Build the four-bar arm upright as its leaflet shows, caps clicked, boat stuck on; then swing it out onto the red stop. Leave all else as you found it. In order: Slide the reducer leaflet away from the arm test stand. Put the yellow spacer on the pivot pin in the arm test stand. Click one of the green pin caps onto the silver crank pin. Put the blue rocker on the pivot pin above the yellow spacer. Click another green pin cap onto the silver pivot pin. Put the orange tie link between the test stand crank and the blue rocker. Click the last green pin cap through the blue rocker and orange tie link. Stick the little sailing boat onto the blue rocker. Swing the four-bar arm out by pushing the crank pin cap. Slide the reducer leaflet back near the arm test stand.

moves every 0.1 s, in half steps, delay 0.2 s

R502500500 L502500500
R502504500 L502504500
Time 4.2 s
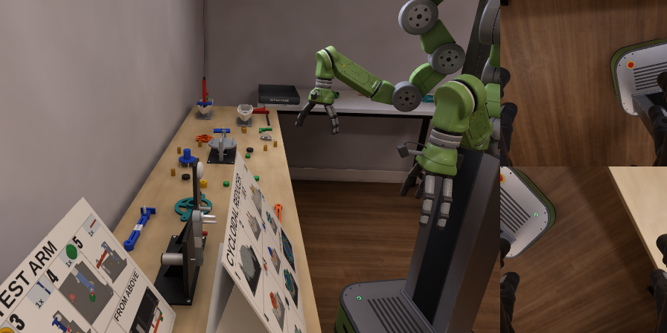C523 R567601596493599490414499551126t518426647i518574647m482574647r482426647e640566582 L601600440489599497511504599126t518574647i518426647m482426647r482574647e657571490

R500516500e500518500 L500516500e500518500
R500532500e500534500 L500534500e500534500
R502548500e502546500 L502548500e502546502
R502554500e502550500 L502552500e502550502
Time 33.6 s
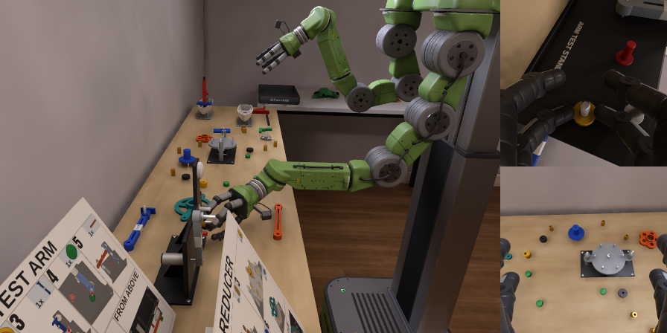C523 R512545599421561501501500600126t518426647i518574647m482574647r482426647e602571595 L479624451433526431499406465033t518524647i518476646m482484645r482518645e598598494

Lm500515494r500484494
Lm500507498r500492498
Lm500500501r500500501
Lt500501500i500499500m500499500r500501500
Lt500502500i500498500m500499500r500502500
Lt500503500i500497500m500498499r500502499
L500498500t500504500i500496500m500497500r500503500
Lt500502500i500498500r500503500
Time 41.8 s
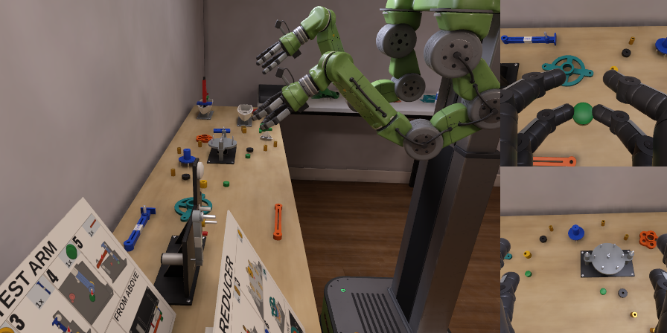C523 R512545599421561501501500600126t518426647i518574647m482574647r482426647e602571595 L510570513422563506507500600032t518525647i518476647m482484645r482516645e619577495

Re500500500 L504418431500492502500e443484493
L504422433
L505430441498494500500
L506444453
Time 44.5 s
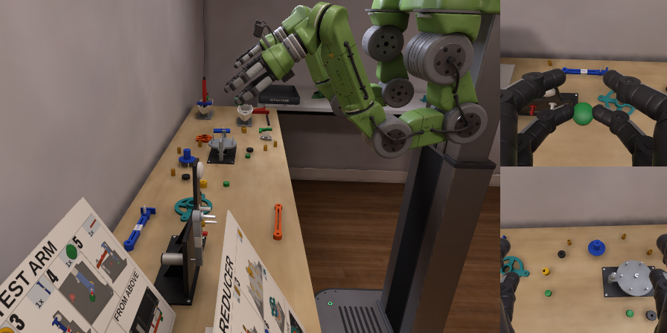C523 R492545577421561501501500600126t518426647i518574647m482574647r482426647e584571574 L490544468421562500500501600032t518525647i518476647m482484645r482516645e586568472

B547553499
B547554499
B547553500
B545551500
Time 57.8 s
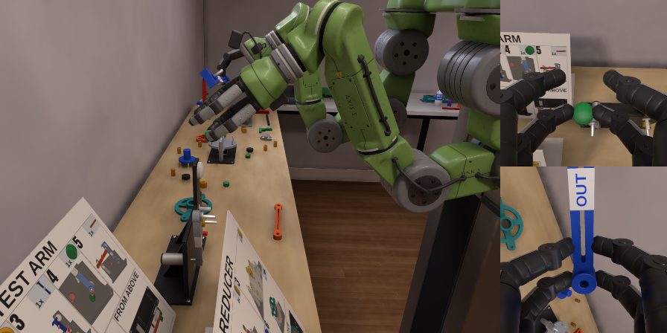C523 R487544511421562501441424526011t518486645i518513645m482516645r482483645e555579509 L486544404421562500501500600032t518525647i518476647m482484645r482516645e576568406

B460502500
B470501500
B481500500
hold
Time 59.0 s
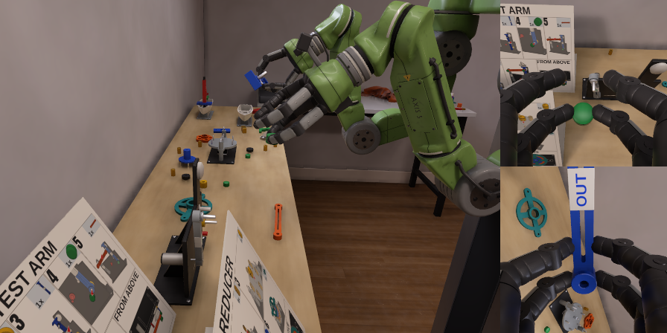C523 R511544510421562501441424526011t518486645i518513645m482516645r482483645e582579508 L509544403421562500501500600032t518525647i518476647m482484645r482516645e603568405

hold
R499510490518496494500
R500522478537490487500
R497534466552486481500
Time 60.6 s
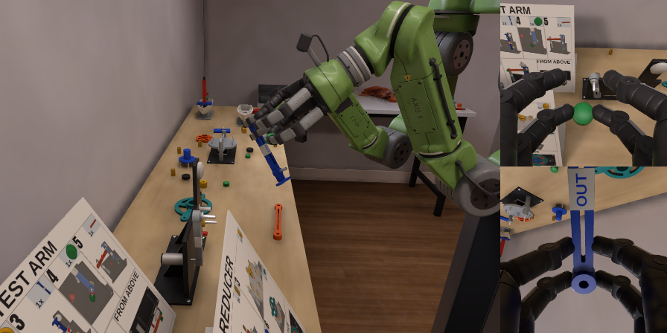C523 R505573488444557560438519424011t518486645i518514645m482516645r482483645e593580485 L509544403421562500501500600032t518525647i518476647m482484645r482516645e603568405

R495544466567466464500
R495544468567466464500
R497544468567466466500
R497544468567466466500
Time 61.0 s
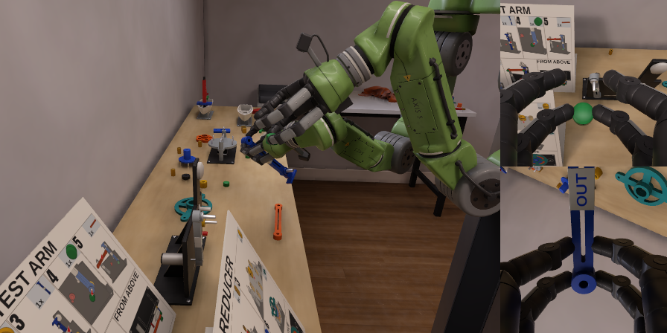C523 R503582481441540570469569435011t518486645i518514645m482516645r482483645e596583482 L509544403421562500501500600032t518525647i518476647m482484645r482516645e603568405

R497544468567466466500
R497542470567466468500
R497542472569468467500
R497542472569468467500
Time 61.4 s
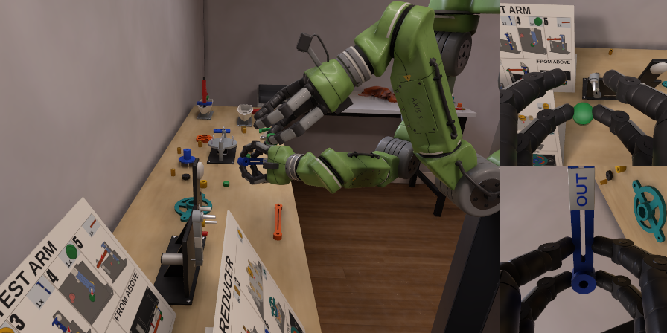C523 R502591473432521570503597474011t518486645i518514645m482516645r482483645e600586482 L509544403421562500501500600032t518525647i518476647m482484645r482516645e603568405

R497540472567468470500
R498538474568466472500
R498540474568466474500
R498540474568466476500
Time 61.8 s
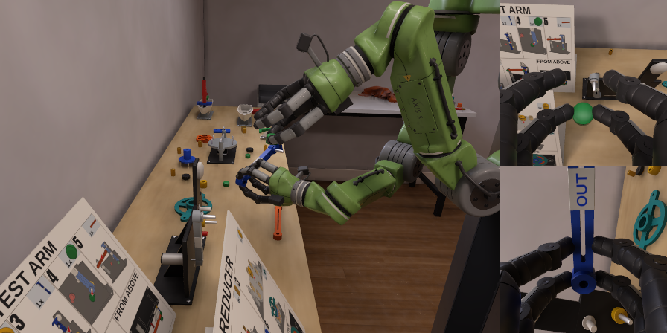C523 R500599467419505559526593527011t518486645i518514645m482516645r482483645e604590484 L509544403421562500501500600032t518525647i518476647m482484645r482516645e603568405

R496538474568466478500
R496538476568466480500
R496536476569466482500
R496534476567466484500
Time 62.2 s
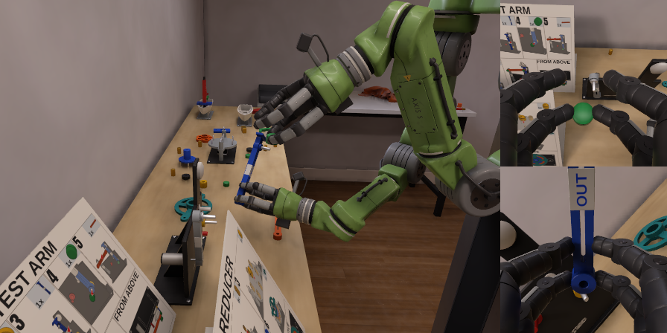C523 R499608460408497538528561574011t518486645i518514645m482516645r482483645e609593489 L509544403421562500501500600032t518525647i518476647m482484645r482516645e603568405

R496532478565466486500
R492530481561468486500t500525487r500541474
R484524483551472489500
R471512491531482493500
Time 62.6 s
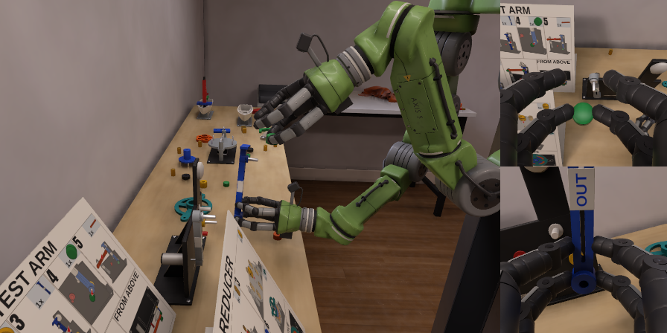C523 R497616454401497513512514598011t518486645i518514645m482516645r482483645e614594495 L509544403421562500501500600032t518525647i518476647m482484645r482516645e603568405

R464502497
R474496500
R492498503500500500500
Rt500524487i500463477m500460476r500540475
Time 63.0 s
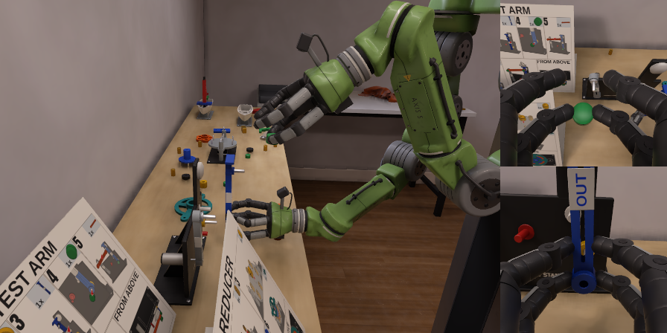C523 R491619452400500502502494600011t518486645i518513645m482516645r482483645e612593495 L509544403421562500501500600032t518525647i518476647m482484645r482516645e602568405

hold
hold
hold
R500498500
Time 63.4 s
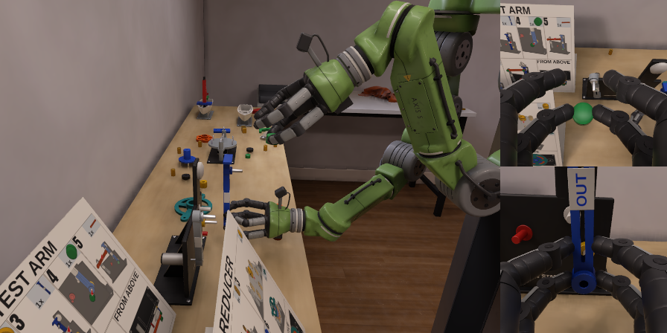C523 R491618452400500502502494600011t519486645i518514645m482516645r482483645e612593495 L509544403421562500501500600032t518525647i518476647m482484645r482516645e603568405

hold
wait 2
R500496504
R499496506
R496498504
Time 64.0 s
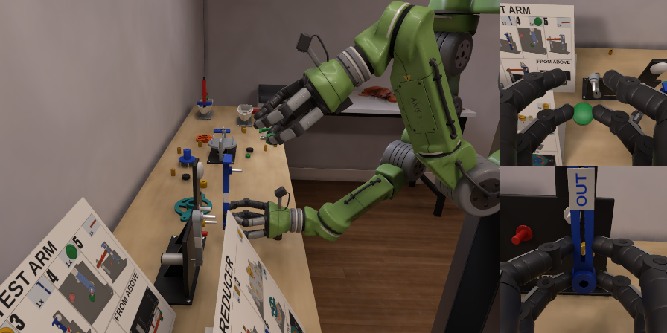C523 R490618452400500502502494600011t519486645i518514645m482516645r482483645e612593495 L509544403421562500501500600032t518525647i518476647m482484645r482516645e603568405

R492500503
R490498501
R490498501
R490498501
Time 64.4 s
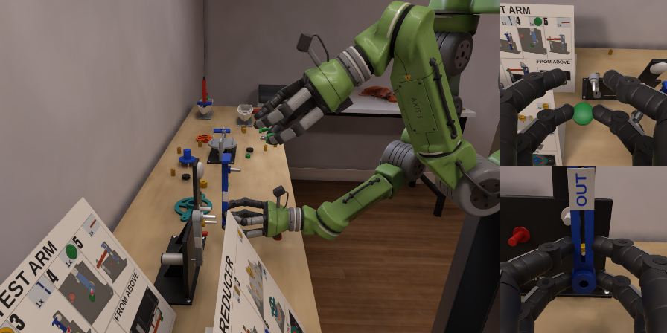C523 R489618453400500502502494600011t519486645i518514645m482516645r482483645e611593495 L509544403421562500501500600032t518525647i518476647m482484645r482516645e603568405

R492500503
R492498503
R490498501
R490498499
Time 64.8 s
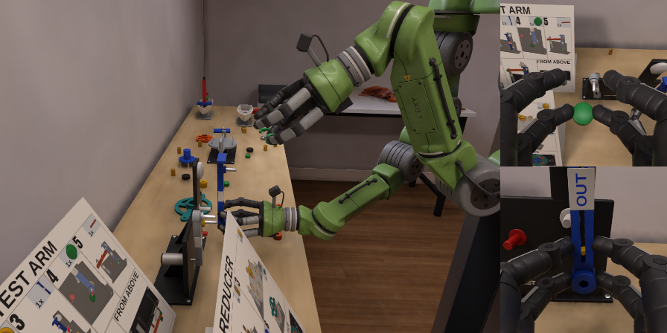C523 R487618453400500502502494600011t519486645i518514645m482516645r482483645e609593494 L509544403421562500501500600032t518525647i518476647m482484645r482516645e603568405

R490496501
R490496501
R490496501
R490496501500500500500
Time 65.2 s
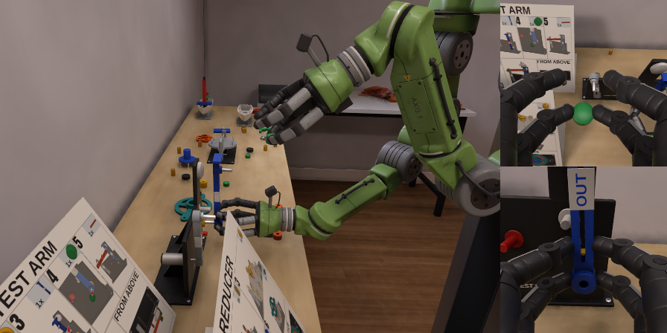C523 R484618453400500502502494600011t519486645i518514645m482516645r482483645e607593493 L509544403421562500501500600032t518525647i518476647m482484645r482516645e603568405

R490496501502500500500
R490496501504500500500
R490496499
R492496501504500500500
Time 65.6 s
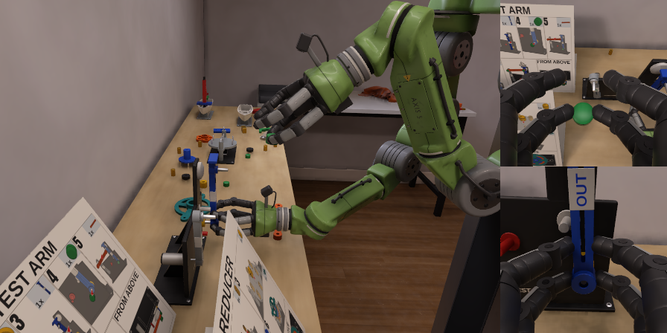C523 R482618453400500502502493600011t519486645i518513645m482516645r482483645e606593492 L509544403421562500501500600032t518525647i518476647m482484645r482516645e603568405

R494496501
R494496501502500502500
R494496501
R494496501
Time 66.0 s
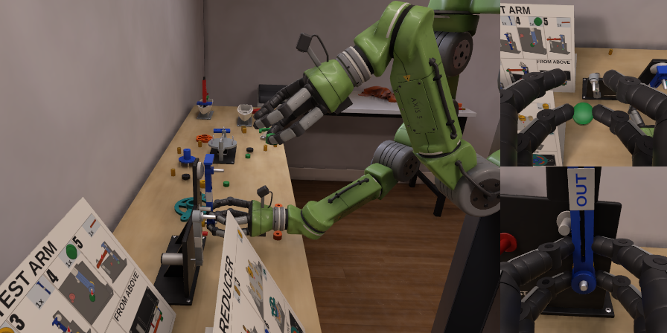C523 R480618453400501502502491600011t519486645i518513645m482516645r482483645e604592492 L509544403421562500501500600032t518525647i518476647m482484645r482516645e603568405

R496496500
R498496500
R502498500
hold
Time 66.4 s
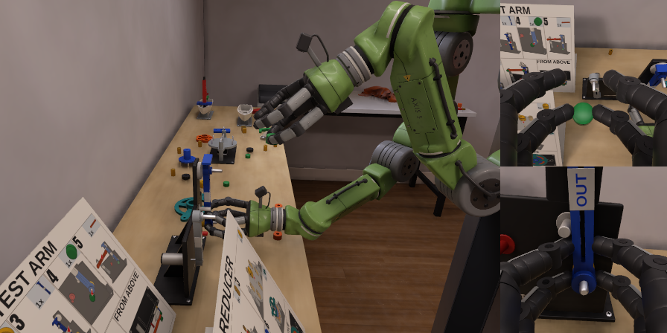C523 R479618453400500502502490599011t519486645i518514645m482516645r482483645e603592491 L509544403421562500501500600032t518525647i518476647m482484645r482516645e603568405

hold
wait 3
R502496502t500513495i500480491m500478491r500523490
Rt500499500i500499500m500499500r500501500
Ri500501500m500501500r500499500
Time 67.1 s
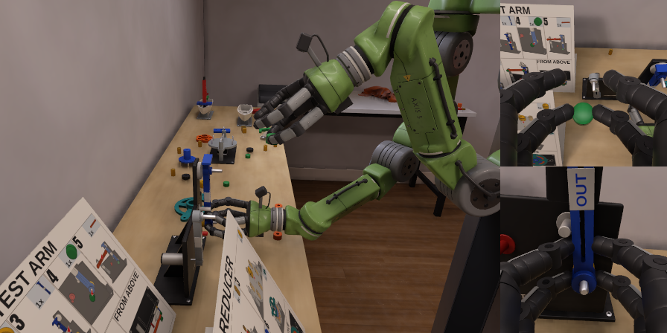C523 R479618453400500502502490600012t519486645i518514645m482516646r482483645e603592491 L509544403421562500501500600032t518525647i518476647m482484645r482516645e603568405

Rt500499500i500501500m500501500r500499500
Rt500499500i500501500m500501500r500499500
Rt500498500i500502500m500502500r500498500
Rt500490500i500511500m500509500r500491500
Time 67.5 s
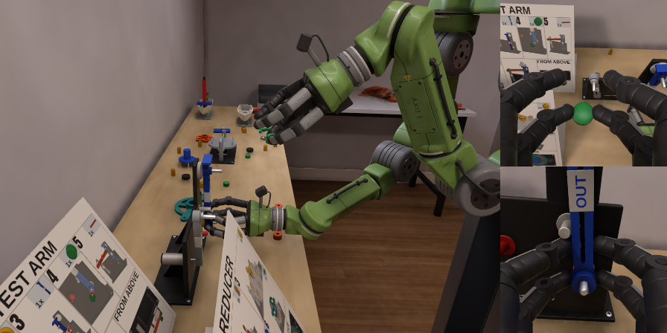C523 R479618453400500502502490600016t518484646i518516646m482519646r482481646e603592491 L509544403421562500501500600032t518525647i518476647m482484645r482516645e603568405

Rt500489500i500512500m500510500r500490500
Rm500507500r500493500
R502500500r500498500
Rt500499501i500501501
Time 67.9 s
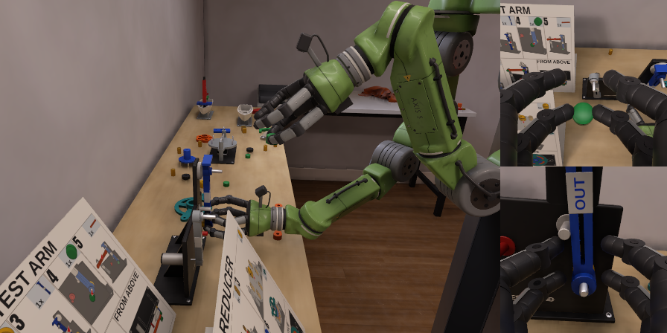C523 R479618453400500502502490600036t518474646i518525646m482527646r482473646e603592491 L509544403421562500501500600032t518525647i518476647m482484645r482516645e603568405

hold
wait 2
R516498503
R541498504
R556498521500504496500
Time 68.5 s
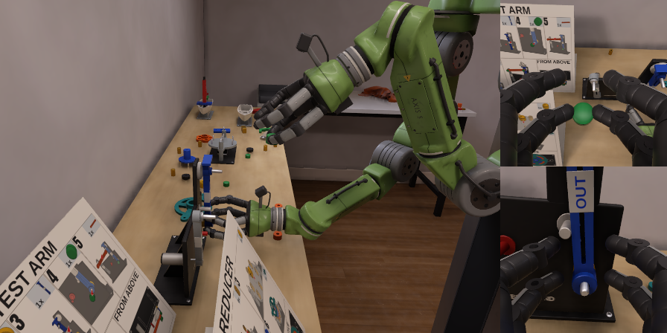C523 R479618453400500502502490600040t518472647i518528647m482528646r482472646e603592491 L509544403421562500501500600032t518525647i518476647m482484645r482516645e603568405

R553494553495512488500
R548492580491518485500
R543494592490520483500
R537494595490522481500
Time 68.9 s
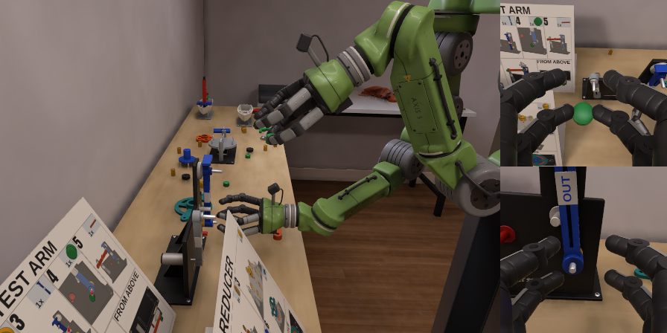C523 R488618458400504505505491600040t518472647i518528647m482528646r482472646e612592496 L509544403421562500501500600032t518525647i518476647m482484645r482516645e603568405

R533492597490524481500
R527492600490524481500
R519494601490524481500
R511492601490526481500
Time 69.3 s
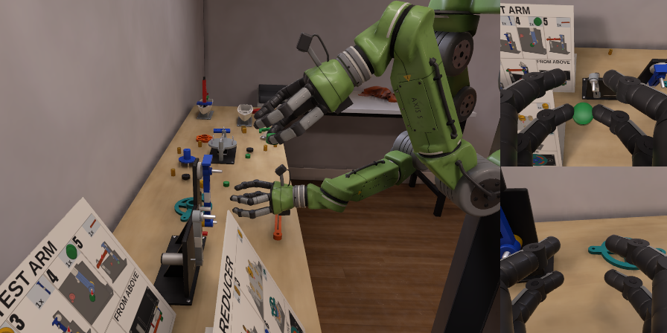C523 R497617478404519519519497598040t518472647i518528647m482528646r482472646e622587503 L509544403421562500501500600032t518525647i518476647m482484645r482516645e602568405

R504492604488526479500
R494492603488524479500
R485494602490524479500
R477494599490524481500
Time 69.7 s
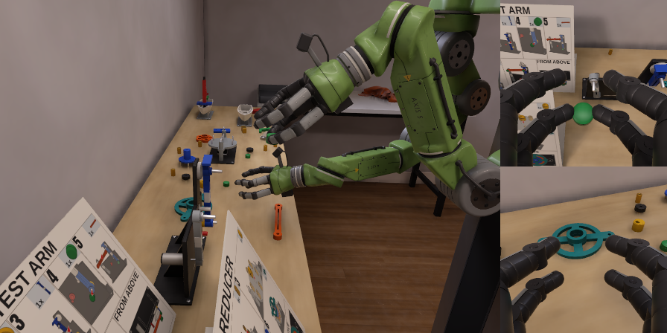C523 R499616500412534532535501594040t518472647i518528647m482528646r482472646e626582506 L509544403421562500501500600032t518525647i518476647m482484645r482516645e602568405

R469492597490524481500
R463492596490524481500e432488498
R459492594490522481500e422488503
R458494590490520481500e419484510
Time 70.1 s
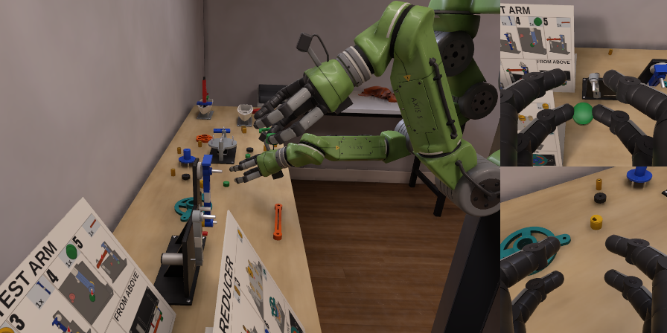C523 R495616521424549543550502587040t518472647i518528647m482528646r482472646e619577504 L509544403421562500501500600032t518525647i518476647m482484645r482516645e602568405

R459496582492518483500
R468510561495514488500
R479528534497508494500
R493532515
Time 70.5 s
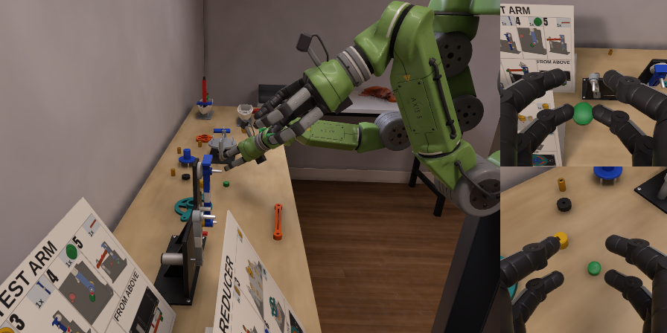C523 R486616540438562549562500578040t518472647i518528647m482528646r482472646e602574506 L509544403421562500501500600032t518525647i518476647m482484645r482516645e602568405

R500516504
R502502500500500500500
R502498498
hold
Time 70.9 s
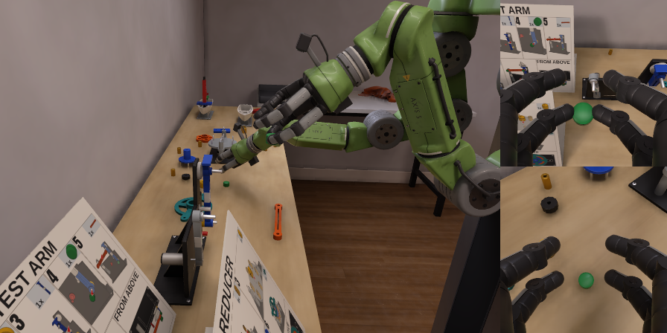C523 R483621545442564550565499576040t518472647i518528647m482528646r482472646e597575507 L509544403421562500501500600032t518525647i518476647m482484645r482516645e602568405

R500510502t500501500i500499500e496492500
R499528506t500508498i500488497m500489498r500510498
R497544508t500503500i500497500m500498500r500501501
R497550508t500505499i500492498m500493499r500506499
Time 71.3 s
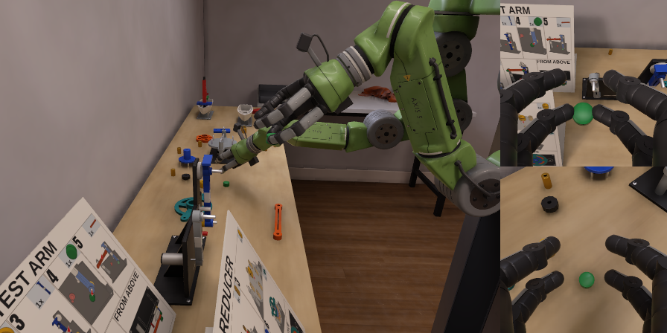C523 R483622545442564550565499576040t518472647i518528647m482528646r482472646e596574507 L509544403421562500501500600032t518525647i518476647m482484645r482516645e602568405

R497546508t500499501i500503501m500502501r500498501
R497536506
R498522502498500502500i500504501
R500508500t500499500
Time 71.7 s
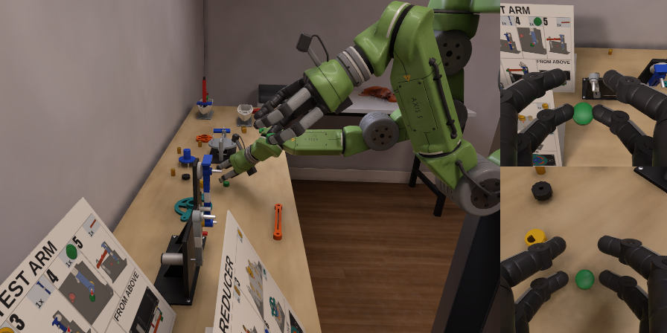C523 R482632547442564550565499576027t518477646i518520646m482522646r482477646e594576508 L509544403421562500501500600032t518525647i518476647m482484645r482516645e603568405

hold
hold
Rm500488500r500511500
Rm500483495r500516496
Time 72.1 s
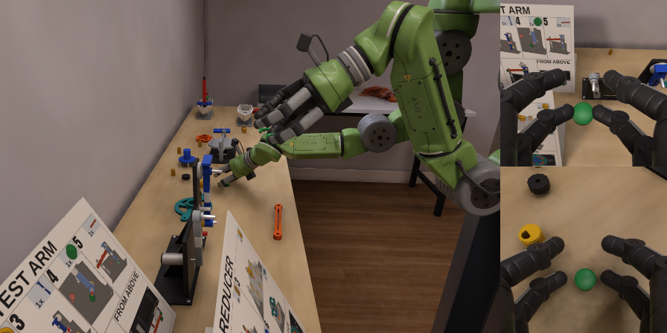C523 R482635547442564550565500576033t518476647i518524646m482524647r482475646e593577508 L509544403421562500501500600032t518525647i518476647m482484645r482516645e603568405

Rm500483495r500517495
Rm500482492r500518493
Rm500482492r500518492
hold
